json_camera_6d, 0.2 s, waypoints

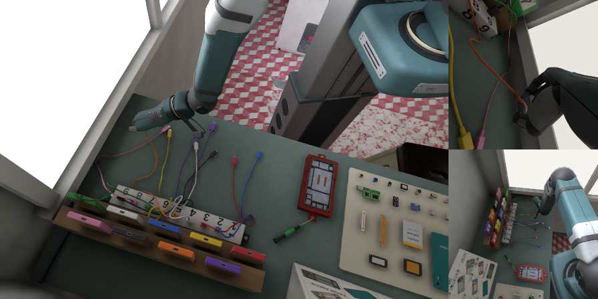R -242 -67 842, -47 9 88, -84 25 -47, 1, tips 18 35 106, 18 57 108, 7 45 63. Base. Camera 1599, 7 -45 -89
{"arm": {"position": [-0.242, -0.067, 0.842], "rotation": [0.259, 0.965, 0.041, -0.845, 0.247, -0.474], "gripper": 0.001, "thumb": [0.018, 0.035, 0.106], "index": [0.018, 0.057, 0.108], "middle": [0.007, 0.045, 0.063]}, "base": [0.000, 0.000, 0.000]}

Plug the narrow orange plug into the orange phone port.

{"arm": {"position": [-0.225, -0.062, 0.823], "rotation": [0.192, 0.976, -0.105, -0.864, 0.117, -0.489], "gripper": 0.000, "thumb": [0.019, 0.045, 0.101], "index": [0.020, 0.046, 0.102], "middle": [0.006, 0.044, 0.063]}, "base": [0.000, 0.000, 0.001]}
